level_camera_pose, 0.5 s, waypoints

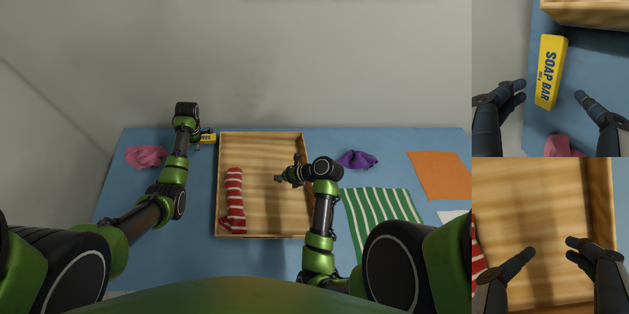R 217 770 321, 1 98 21, 100 0 -8, 45, tips 0 -31 145, 12 31 147, -12 31 146. L -188 792 560, -5 88 47, 10 48 -87, 73, tips 0 46 146, 12 -44 147, -12 -44 147. Base. Head 0 60. Camera 880, 0 87 49, 100 0 0
R554693330501598521600500492045t500500500i500500500m500500500 L453698390495588547510548413073t500500500i500500500m500500500 B500500500 E500500

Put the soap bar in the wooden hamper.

R554693330501598521600500492044 L454708396498593535505536407073t500499500m500501500
